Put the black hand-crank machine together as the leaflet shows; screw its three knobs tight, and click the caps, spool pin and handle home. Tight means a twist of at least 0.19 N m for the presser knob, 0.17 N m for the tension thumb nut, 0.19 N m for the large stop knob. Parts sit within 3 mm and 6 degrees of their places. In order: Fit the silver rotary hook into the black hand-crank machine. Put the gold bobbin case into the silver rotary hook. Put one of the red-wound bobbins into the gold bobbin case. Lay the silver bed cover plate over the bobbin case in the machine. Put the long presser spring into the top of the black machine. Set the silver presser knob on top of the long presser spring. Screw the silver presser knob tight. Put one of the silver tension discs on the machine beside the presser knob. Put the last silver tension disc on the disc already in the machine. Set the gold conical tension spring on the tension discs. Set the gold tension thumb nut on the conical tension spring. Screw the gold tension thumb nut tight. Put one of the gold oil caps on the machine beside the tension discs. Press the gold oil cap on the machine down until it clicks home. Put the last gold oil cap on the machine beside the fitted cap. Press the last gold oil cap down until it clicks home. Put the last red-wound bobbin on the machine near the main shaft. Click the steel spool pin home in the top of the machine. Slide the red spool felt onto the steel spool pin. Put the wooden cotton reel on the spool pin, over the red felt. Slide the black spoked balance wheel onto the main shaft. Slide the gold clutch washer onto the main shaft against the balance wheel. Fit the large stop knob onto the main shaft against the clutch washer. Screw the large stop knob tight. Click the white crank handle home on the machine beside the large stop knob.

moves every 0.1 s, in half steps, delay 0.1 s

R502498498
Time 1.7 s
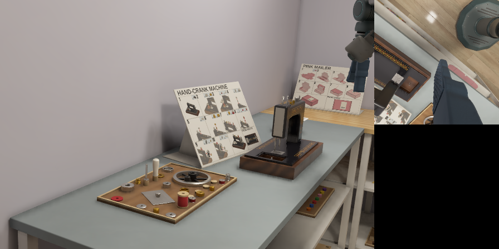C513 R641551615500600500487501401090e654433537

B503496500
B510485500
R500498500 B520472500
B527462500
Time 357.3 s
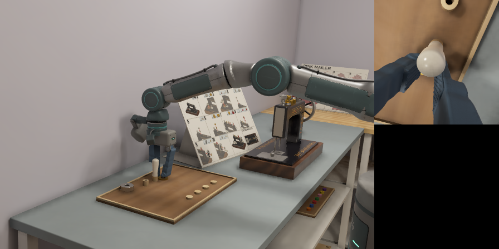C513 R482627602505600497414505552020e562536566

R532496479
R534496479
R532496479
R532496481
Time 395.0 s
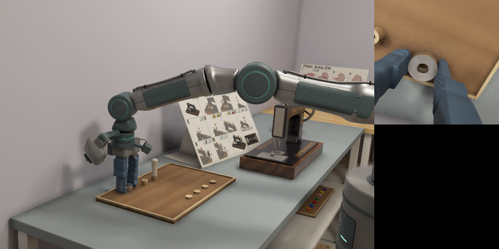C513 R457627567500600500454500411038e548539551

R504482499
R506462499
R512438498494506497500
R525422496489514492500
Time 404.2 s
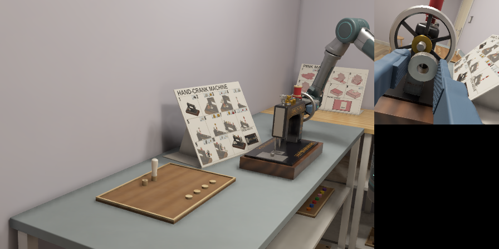C513 R620587720450500413413500550038e677504738

hold
R502496500
hold
hold
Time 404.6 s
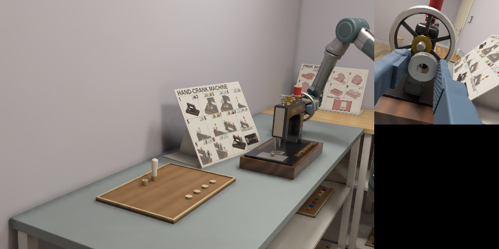C513 R620587720450500413413500550038e677504738

hold
hold
hold
hold
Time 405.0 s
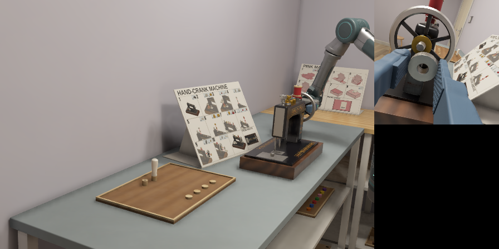C513 R620587720450500413413500550038e677504738

hold
hold
hold
hold
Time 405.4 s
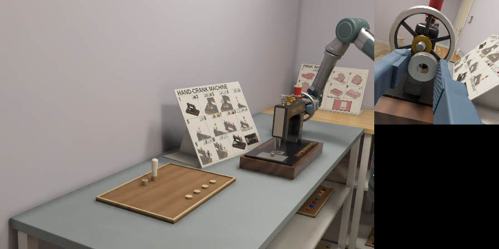C513 R620587720450500413413500550038e677504738

hold
hold
R503494496
R507490495
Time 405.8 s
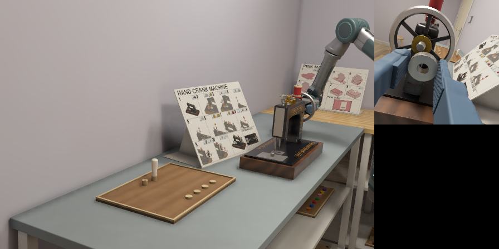C513 R620587720450500413413500550038e677504738

R507486493
R507486493
R507486493
R507488493
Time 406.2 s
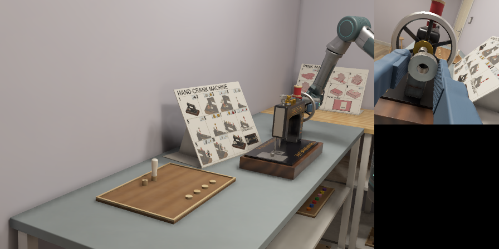C513 R622585719450500413413500550038e678502737

R507488493
R506488491
R502490490
R500492488
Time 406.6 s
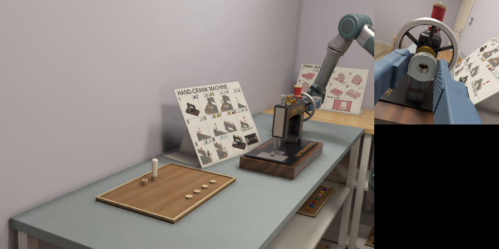C513 R622583718450500413413500550038e679500736

R498494488
R496496487
R496496487
R496498489
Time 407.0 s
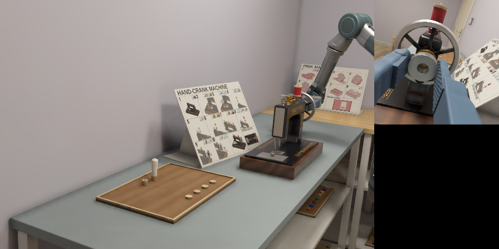C513 R621583716450500413413500550038e678499735

R498498489
R498498489
R498496489
R496496489
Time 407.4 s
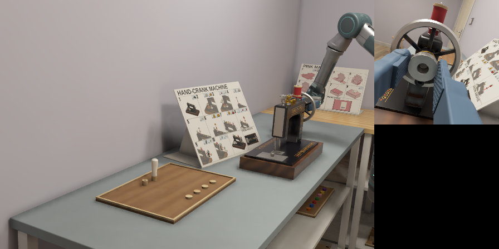C513 R620583714450500413413500550038e677499734

R498496489
R498498489
R502498498
hold
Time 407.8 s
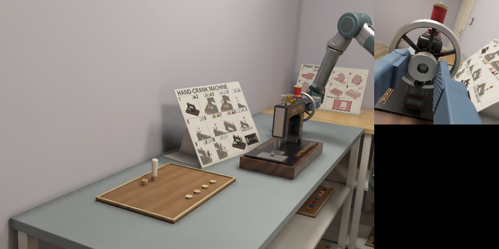C513 R620583713450500413413500550038e677498733

hold
hold
hold
hold
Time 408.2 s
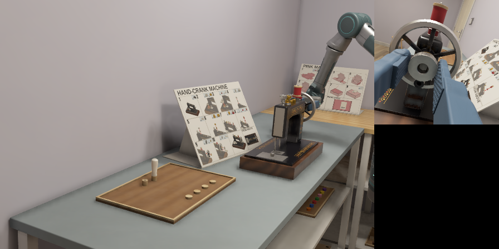C513 R620583713450500413413500550038e677499734

R502500498487500480500
R503506496475500457500
R505510497461500433500
R507512495451498415500
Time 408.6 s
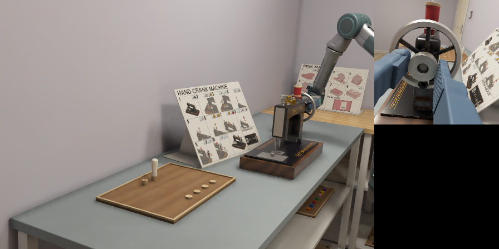C513 R620584713450500413416524548038e677499734

R509512493447498406500
R512510492445498406500
R514506490445498406500
R514504490446498408500
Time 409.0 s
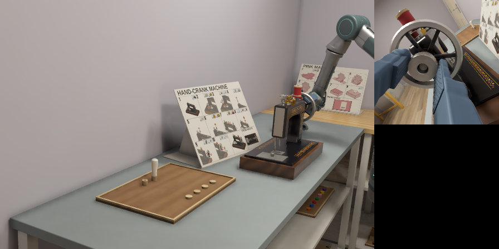C513 R622587712450500413462590522038e677501735

R512500492459498430500
R507498495473498453500
R505496497479500466500
R505496497481500468500
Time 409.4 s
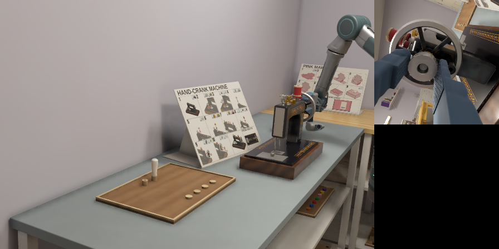C513 R624587711451500413502600499038e677501736

R505496497481500468500
R505496497481500468500
R505496497481500468500
R505496497483500469500
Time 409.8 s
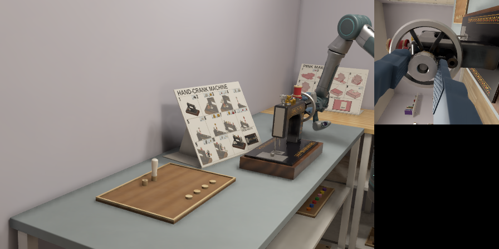C513 R625587710450500413522597487038e678500736

R503496496483500469500
R503496496481500468500
R503496496481500468500
R505494497480500464500
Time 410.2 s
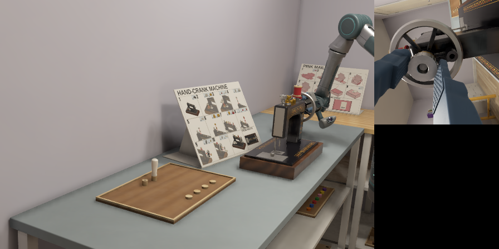C513 R626587709450500413546585473038e678500735

R507492495467500444500
R507488495458500426500
R505490497468500446500
R502496498488500478500
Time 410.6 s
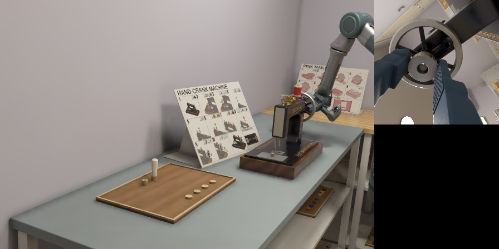C513 R628585709450500413574553458038e679498735

hold
hold
hold
R502498498
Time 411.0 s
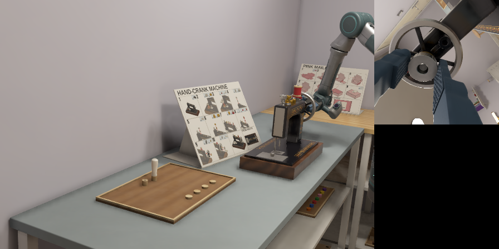C513 R628585709450500413576549456038e679498735

hold
hold
hold
hold
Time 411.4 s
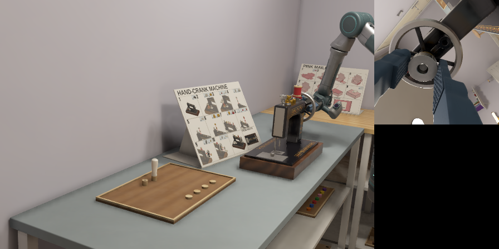C513 R628585709450500413576549456038e680498735

hold
hold
hold
R502498498500500500511
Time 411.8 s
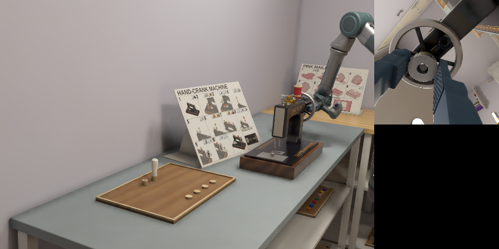C513 R628585709450500413576549456038e680498735

hold
R500500500
hold
R500500498503500505500
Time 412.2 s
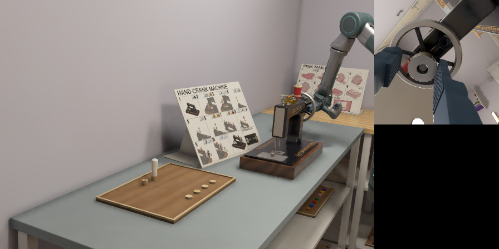C513 R628585709450500413576549456049e679498735

R500504498512500522500
R500508498527500545500
R496510501543500572500
R489510504555500594500
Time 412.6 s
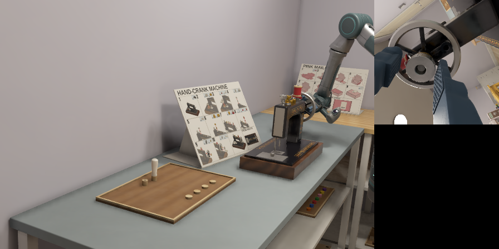C513 R627587709451500413556576468049e679500735

R483508507562502604500
R482504509561502606500
R482498509562502604500
R482492509562502604500
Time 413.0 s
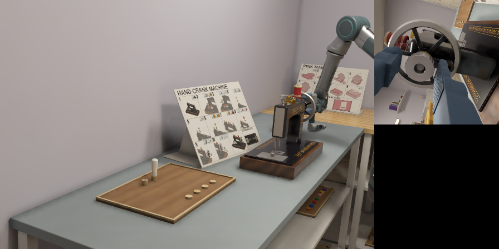C513 R623588711451499413485599508049e677502736

R483486507561502606500
R485482508561500606500
R489480506562502604500
R493476503562502604500
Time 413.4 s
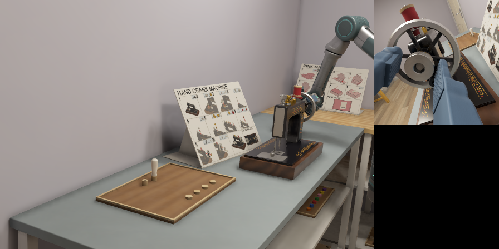C513 R619586713451500413424549543049e676501735

R498474500561502606500
R500474498561500606500
R507474495561500606500
R511476494561500606500
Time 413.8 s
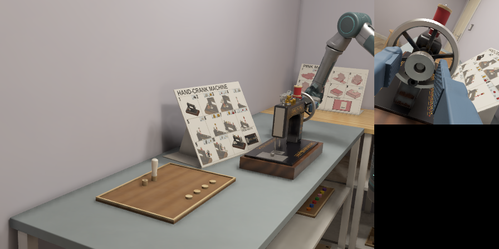C513 R619581713451500413419464546049e677497733

R513478492560502605500
R516482488560500605500
R520488487562500604500
R523492486562500604500
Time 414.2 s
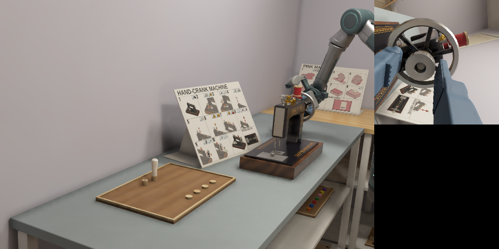C513 R622577712450500413473405515049e680494731

R523496486561500606500
R520502487561500606500
R520506487561500606500
R518510487561500606500
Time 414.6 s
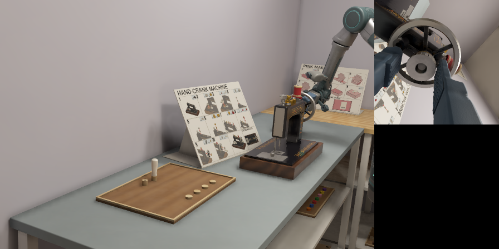C513 R627578709450500414547416473049e681493731

R516514488562498604500
R512518492559498599500
R505516497547500581500
R498510500533500556484
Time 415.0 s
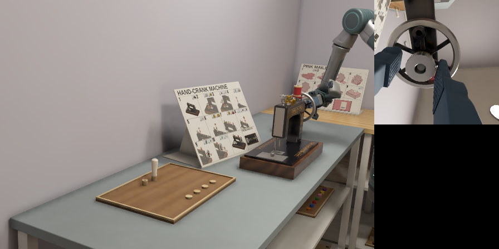C513 R629582708450499413585480451049e681495733

R498504500517500529500
R500500498507500509500
hold
R500498498497500493500
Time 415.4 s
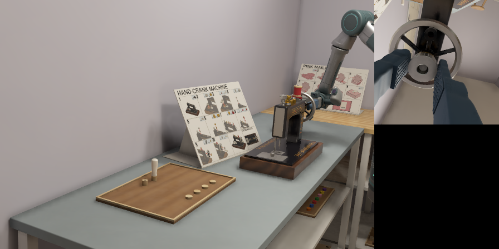C513 R628582708450500413587496450038e680496733

R500494500488500478500
R500490500475500455500
R496486501459500428500
R493484503446500408500
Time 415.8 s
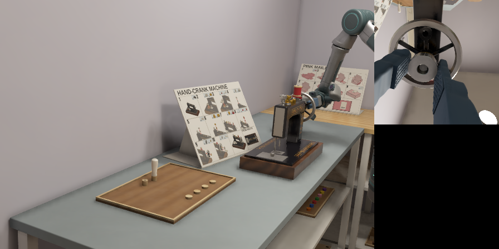C513 R628581708450500413580462454038e681494732

R491484505442500399500
R487486506440500399500
R485488508440500399500
R482492509440502399500
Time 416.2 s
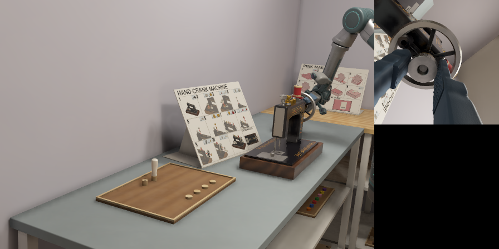C513 R626578710451500413528405484038e680493731

R482496509442502399500
R482502509442502399500
R485506508442500399500
R487510508442500399500
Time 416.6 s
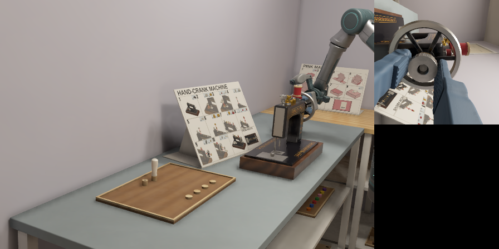C513 R622578712451499413457413525037e679495732

R489512506442500397500
R491516505444500397500
R494518501444500397500
R498518500444500397500
